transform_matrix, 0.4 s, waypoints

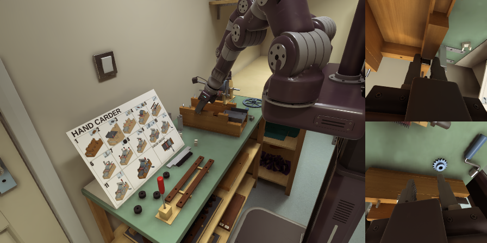R 471 -300 130, -12 22 -97, -88 -48 0, 42. L 492 -69 119, 49 5 -87, -9 100 0, 22. Base. Camera -5 752 581, 52 -70 -48, -82 -56 -7
right matrix: 0.469 -0.875 -0.120 0.471 -0.847 -0.484 0.220 -0.300 -0.250 -0.001 -0.968 0.130; gripper: 0.042
left matrix: -0.867 -0.095 0.489 0.492 -0.083 0.996 0.046 -0.069 -0.491 -0.001 -0.871 0.119; gripper: 0.022
base: 0.000 0.000 0.000

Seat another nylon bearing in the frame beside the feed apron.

right matrix: 0.468 -0.875 -0.126 0.486 -0.846 -0.484 0.223 -0.213 -0.256 0.003 -0.967 0.171
left matrix: -0.873 0.117 0.473 0.471 0.106 0.993 -0.051 -0.035 -0.475 0.005 -0.880 0.153; gripper: 0.042
